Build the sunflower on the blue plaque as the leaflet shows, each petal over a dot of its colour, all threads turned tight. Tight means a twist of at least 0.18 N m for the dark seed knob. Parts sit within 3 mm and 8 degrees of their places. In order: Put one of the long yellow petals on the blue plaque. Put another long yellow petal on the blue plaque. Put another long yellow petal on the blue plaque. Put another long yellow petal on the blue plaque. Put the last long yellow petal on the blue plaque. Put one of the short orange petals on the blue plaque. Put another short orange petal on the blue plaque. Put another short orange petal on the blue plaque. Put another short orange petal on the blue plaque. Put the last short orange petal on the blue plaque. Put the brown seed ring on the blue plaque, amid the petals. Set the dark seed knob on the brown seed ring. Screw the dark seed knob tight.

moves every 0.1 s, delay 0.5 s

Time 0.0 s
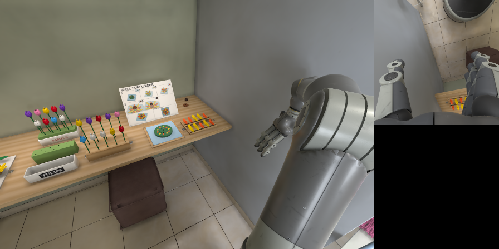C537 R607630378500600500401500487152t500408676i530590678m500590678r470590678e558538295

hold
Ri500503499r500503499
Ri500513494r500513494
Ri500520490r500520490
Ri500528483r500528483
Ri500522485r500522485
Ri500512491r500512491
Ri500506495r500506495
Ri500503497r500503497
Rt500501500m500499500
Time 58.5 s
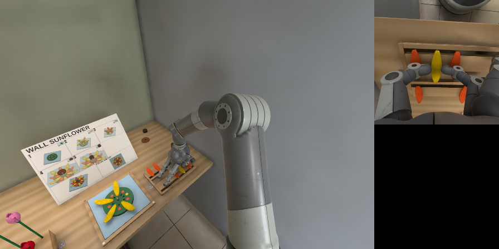C537 R490685389498600498428498431019t500477658i530624657m500520660r470621660e532554325

R478477487501516499500t500506498i500494505m500493498r500501499
R465484479501526498500i500495504m500492497r500502498
R456491475501533498500t500506497i500496503m500491496r500502499
R452496473502534499500t500507497i500497502m500490495r500501500
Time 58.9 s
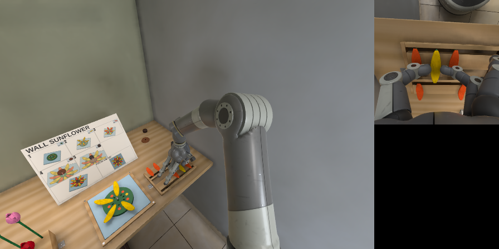C537 R490683389498600498428497431019t500476658i530621660m500518659r470620661e532552323

R453499473502534499500i500495503r500499501
R454500472502535499500t500505498i500494504m500493497r500496503
R453500472503535500500t500504499i500493504m500495498r500495503
R453500472504535500500t500502499i500496502m500497499r500498501
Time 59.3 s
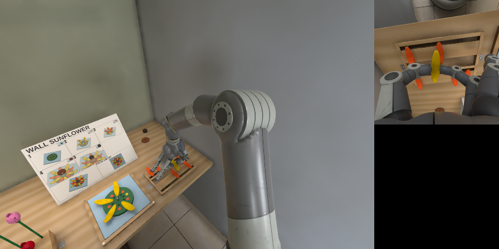C537 R481672384499600500413499450016t500477658i530614666m500517660r470613666e527547316

R453500472503536500500i500500499m500498499r500503498
R454502473503534501500t500501499i500504497m500499499r500502498
R459506475503530501500i500507495r500503497
R468509480503524501500i500508495r500505496
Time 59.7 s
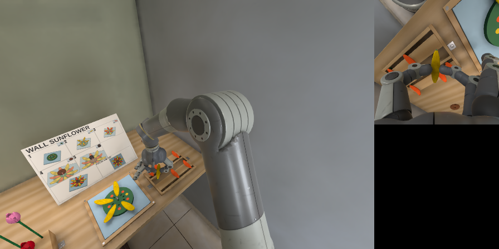C537 R460671372502600503400502501014t500478658i530608669m500516660r470612667e514545310

R481512489502514501500i500509495r500505496
R492512496501506501500i500508495r500505497
R499510499t500501500i500505496r500504497
R501506500i500504496
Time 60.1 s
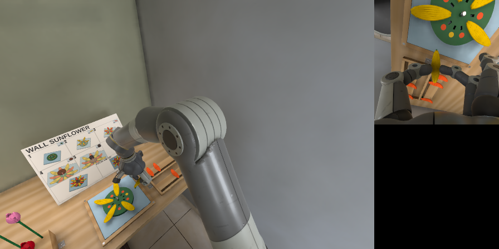C537 R440671359505600506415501552015t500478658i530606670m500516660r470612667e501547304

R500503500r500503497
R500502500t500501499r500504496
Ri500506495r500505496
Ri500505496
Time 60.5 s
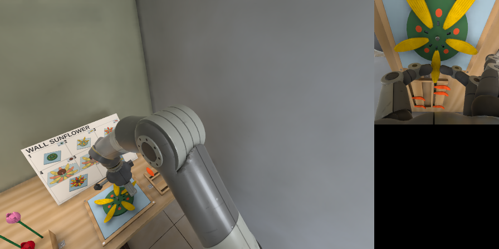C537 R430675354506599508430498571016t500478658i530616664m500517660r470616664e493550302

Rt500502499m500497499r500503497
Ri500502498
Rt500503499i500500499r500498501
Rr500494504
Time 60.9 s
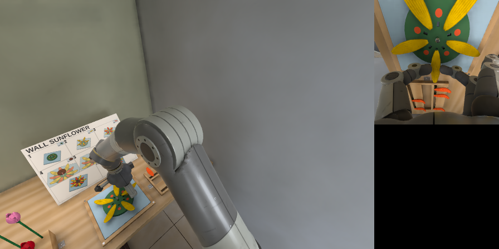C537 R430678354505600508430498571016t500477658i530616665m500517660r470617664e492551303

Rt500502499i500502499r500493505
R500501501499500501500r500496503
R500502501i500505496r500499501
R500503501t500501499r500502499
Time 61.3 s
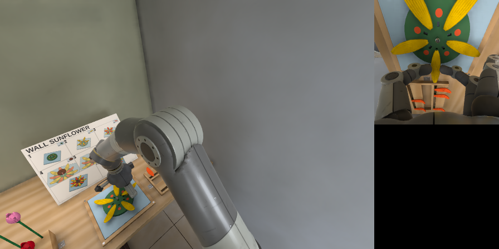C537 R430678354505600508430498571016t500477658i530618663m500517660r470619662e492551303

R500502500m500498499r500503498
R500502500i500501499r500503498
R501503500i500502498r500503498
R500503500i500501499
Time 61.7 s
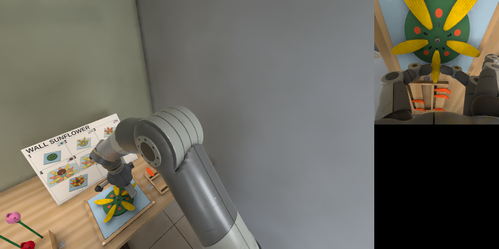C537 R430678354505600508430498571016t500478658i530616664m500517661r470613666e492551303

R500502500i500499500
R500502500i500498501m500497499
R501503500
R500503500i500499501
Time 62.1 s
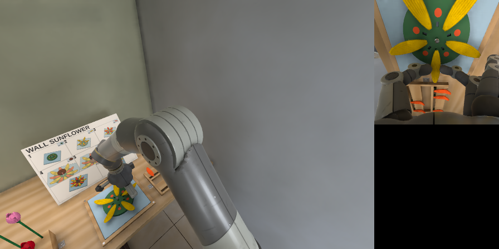C537 R430679354504600507430498571016t500477658i530619662m500517661r470616664e492551304

R500502500
hold
Rm500498499
Ri500501499r500500499
